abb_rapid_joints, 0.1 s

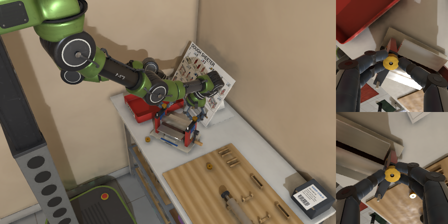R joints -3 37 39 25 -108 39, 606 -153 153, 1 0 -100, 82 -58 0, 17, tips 0 -19 145, 12 14 145, -12 17 146. L joints -22 9 83 18 -56 152, 534 6 153, -1 0 -100, 70 -71 -1, 17, tips 0 18 145, 12 -15 146, -12 -18 146. Torso joints 831. Base. Camera -94 -996 1223, 39 61 -69, 84 -55 0
T_ROB_R: MoveAbsJ [-2.5,37.1,39.0,24.6,-107.5,38.6], vmax, fine, tool0;
T_ROB_R: g_MoveTo 17.0;
T_ROB_R: Set_thumb [0.0,-18.7,144.5];
T_ROB_R: Set_index [11.5,14.0,145.4];
T_ROB_R: Set_middle [-11.5,16.7,146.4];
T_ROB_L: MoveAbsJ [-22.4,8.7,82.8,17.5,-55.7,152.1], vmax, fine, tool0;
T_ROB_L: g_MoveTo 17.2;
T_ROB_L: Set_thumb [0.0,17.9,144.6];
T_ROB_L: Set_index [11.5,-14.9,145.7];
T_ROB_L: Set_middle [-11.5,-17.9,146.5];
Set_torso [830.5];
Set_base [0.0,0.0,0.0];

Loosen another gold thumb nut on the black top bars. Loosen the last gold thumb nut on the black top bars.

T_ROB_R: MoveAbsJ [-2.2,36.7,39.8,26.3,-106.9,42.2], vmax, fine, tool0;
T_ROB_R: g_MoveTo 19.1;
T_ROB_R: Set_thumb [0.0,-20.8,144.6];
T_ROB_R: Set_index [11.5,15.5,145.4];
T_ROB_R: Set_middle [-11.5,18.7,146.4];
T_ROB_L: MoveAbsJ [-22.2,8.6,82.9,20.4,-56.4,146.9], vmax, fine, tool0;
T_ROB_L: g_MoveTo 19.1;
T_ROB_L: Set_thumb [0.0,19.9,144.6];
T_ROB_L: Set_index [11.5,-16.4,145.8];
T_ROB_L: Set_middle [-11.5,-19.4,146.5];
Set_base [0.0,-0.1,0.0];
